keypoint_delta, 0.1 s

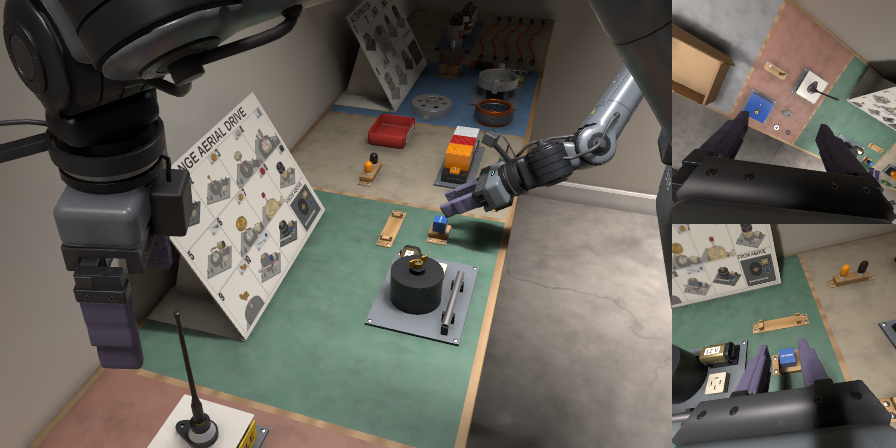R 221 668 1043, -77 57 27, 33 0 94, 40. L -157 314 359, -8 99 8, -1 -8 100, 94. Base. Camera 750, -1 57 82, 100 1 0

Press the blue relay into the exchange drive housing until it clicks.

R500500500 L500500500 B500500500
